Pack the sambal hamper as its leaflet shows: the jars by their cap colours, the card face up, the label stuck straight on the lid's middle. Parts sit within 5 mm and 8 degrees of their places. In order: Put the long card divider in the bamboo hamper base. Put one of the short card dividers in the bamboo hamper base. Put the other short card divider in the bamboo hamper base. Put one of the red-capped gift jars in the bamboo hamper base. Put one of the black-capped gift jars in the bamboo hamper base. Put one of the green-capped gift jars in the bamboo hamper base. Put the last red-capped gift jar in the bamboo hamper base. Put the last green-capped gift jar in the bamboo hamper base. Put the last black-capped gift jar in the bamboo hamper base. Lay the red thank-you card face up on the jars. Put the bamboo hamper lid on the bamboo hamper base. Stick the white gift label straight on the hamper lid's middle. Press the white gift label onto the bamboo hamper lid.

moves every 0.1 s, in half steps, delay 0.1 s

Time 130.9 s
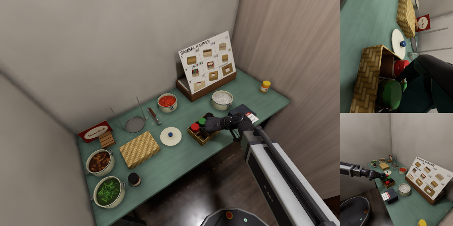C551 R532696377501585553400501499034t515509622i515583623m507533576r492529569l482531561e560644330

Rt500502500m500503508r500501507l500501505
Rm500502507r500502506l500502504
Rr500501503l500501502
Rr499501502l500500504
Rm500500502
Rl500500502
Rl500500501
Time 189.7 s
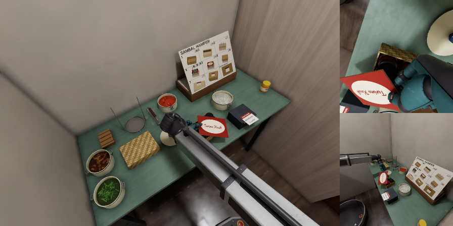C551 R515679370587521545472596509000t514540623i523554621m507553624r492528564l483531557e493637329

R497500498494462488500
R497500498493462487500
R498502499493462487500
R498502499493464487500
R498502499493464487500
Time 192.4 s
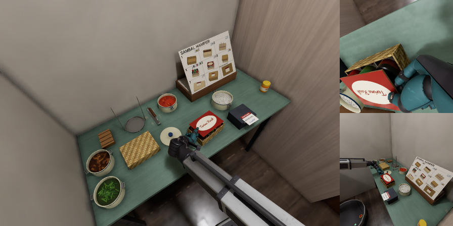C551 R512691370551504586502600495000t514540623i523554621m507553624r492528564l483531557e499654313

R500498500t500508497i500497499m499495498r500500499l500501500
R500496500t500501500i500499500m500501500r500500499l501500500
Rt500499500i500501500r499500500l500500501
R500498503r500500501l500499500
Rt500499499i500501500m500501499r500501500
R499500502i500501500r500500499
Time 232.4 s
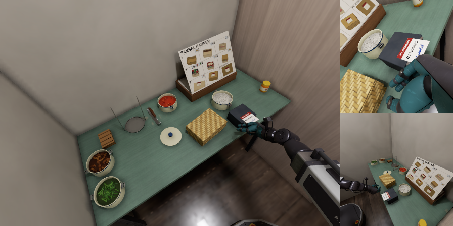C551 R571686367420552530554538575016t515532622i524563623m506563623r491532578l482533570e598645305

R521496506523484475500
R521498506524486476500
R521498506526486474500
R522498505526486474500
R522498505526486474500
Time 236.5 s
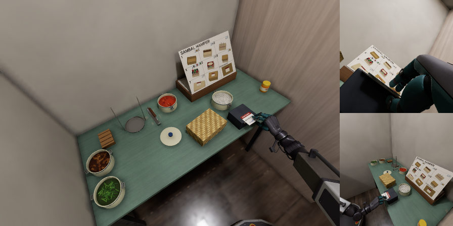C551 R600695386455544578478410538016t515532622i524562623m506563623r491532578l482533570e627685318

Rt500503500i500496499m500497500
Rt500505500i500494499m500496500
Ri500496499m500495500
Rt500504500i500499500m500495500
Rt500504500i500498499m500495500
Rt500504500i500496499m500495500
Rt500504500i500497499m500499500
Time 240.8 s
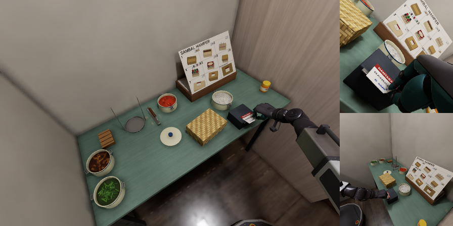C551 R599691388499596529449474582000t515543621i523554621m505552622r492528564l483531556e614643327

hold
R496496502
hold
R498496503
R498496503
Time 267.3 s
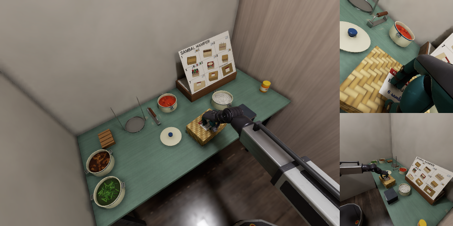C551 R528690376500600500443500582030t515525622i524570623m506571622r492531578l482532571e556635332

R499488502
hold
hold
hold
R506476499t500498500i500503500m500502500
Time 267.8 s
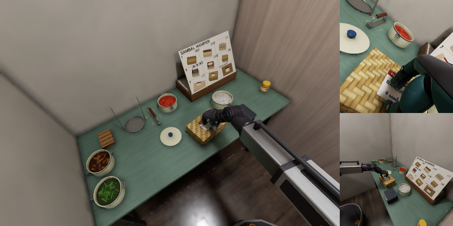C551 R528688376500600500443500582031t515524622i524570623m506571623r492531578l482532571e556634332

R512450497t500494500i500506500m500506500
R525426494t500491500i500509500m500509500
R537418491t500489500i500510500m500511500
R540420491t500489500i500511500m500511500
R537426491t500488499i500511499m500511499
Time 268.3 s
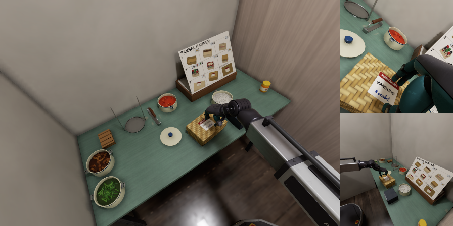C551 R533674375500600501443500582049t515516622i524579623m506580623r492531578l482532571e560623330

R528440494t500489500i500511499m500511500
R522456497498502499500t500489500i500511498m500511500
R511478499t500489500i500510498m500511500
R503494500t500488499i500510497m500511499
hold
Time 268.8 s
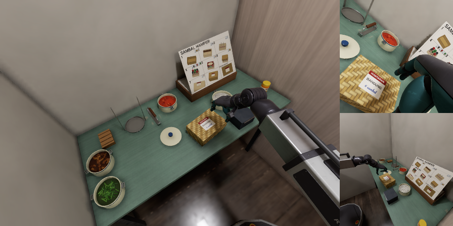C551 R540660373500600500444500583083t515499622i524597621m506597623r492531578l482532571e566611328

Rt500495500
Rm500502500
hold
hold
hold
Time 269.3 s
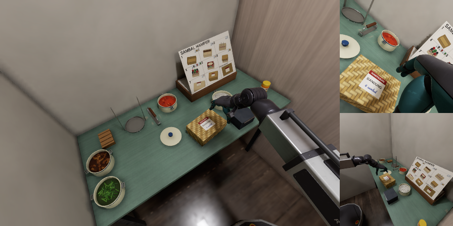C551 R540660373500600500444500583093t515490622i524603619m506605623r492531578l482532571e566611328

hold
hold
hold
hold
hold
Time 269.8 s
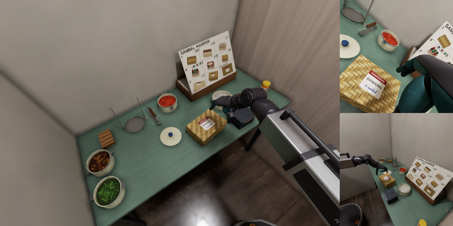C551 R540660373500600500444500583093t515490622i524603619m506605623r492531578l482532571e566611328

done
